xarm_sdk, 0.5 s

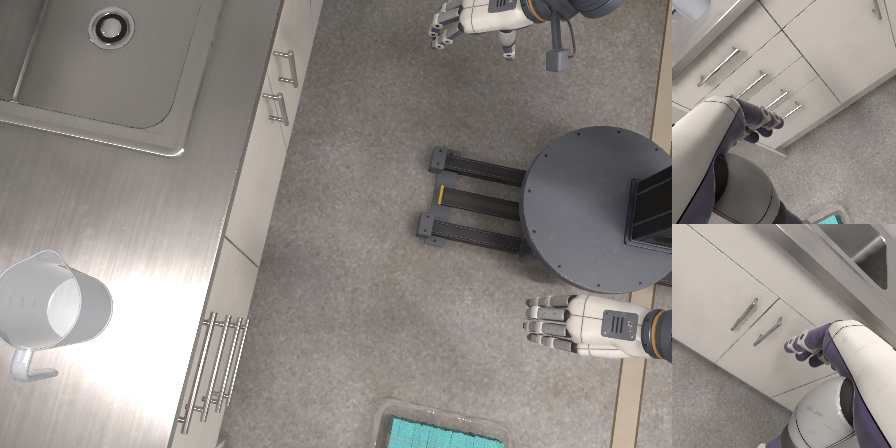R 520 2 955, 0 0 -100, 100 0 0, 96, tips 15 -12 123, 21 106 124, 4 106 125, -13 107 122, -28 104 102. L 312 381 961, 0 0 -100, -100 0 0, 96, tips 15 12 123, 21 -106 124, 4 -106 125, -13 -107 122, -28 -104 102. Base. Camera 641 482 1849, 3 -18 -98, -98 -21 0
right.set_servo_cartesian([520.4, 1.8, 955.5, -180.0, 0.0, 90.0])
right.set_gripper_position(850)
right.move_thumb(14.9, -12.0, 123.1)
right.move_index(21.1, 105.6, 124.3)
right.move_middle(3.9, 106.3, 125.3)
right.move_ring(-12.6, 106.7, 121.6)
right.move_little(-28.2, 104.3, 102.2)
left.set_servo_cartesian([312.4, 381.1, 960.9, 180.0, 0.0, -90.0])
left.set_gripper_position(850)
left.move_thumb(15.0, 12.0, 123.1)
left.move_index(21.1, -105.7, 124.2)
left.move_middle(4.0, -106.2, 125.3)
left.move_ring(-12.6, -106.9, 121.5)
left.move_little(-28.2, -104.4, 102.2)
base.move(0.0, 0.0, 0.0)

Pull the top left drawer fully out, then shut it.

base.move(28.0, 0.1, 0.0)
